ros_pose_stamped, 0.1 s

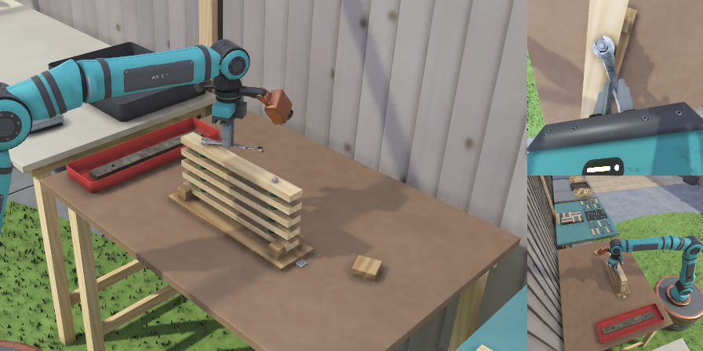R 713 -315 210, 0 0 -100, 97 26 0, 13. Camera -587 -1222 1052, 73 45 -51, 54 -84 3
pose: {position: {x: 0.7133, y: -0.3146, z: 0.2095}, orientation: {x: 0.610, y: 0.793, z: 0.002, w: 0.001}}
gripper: {position: 0.0133}

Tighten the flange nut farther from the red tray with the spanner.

pose: {position: {x: 0.7208, y: -0.3249, z: 0.2169}, orientation: {x: 0.602, y: 0.799, z: 0.001, w: 0.000}}
gripper: {position: 0.0064}
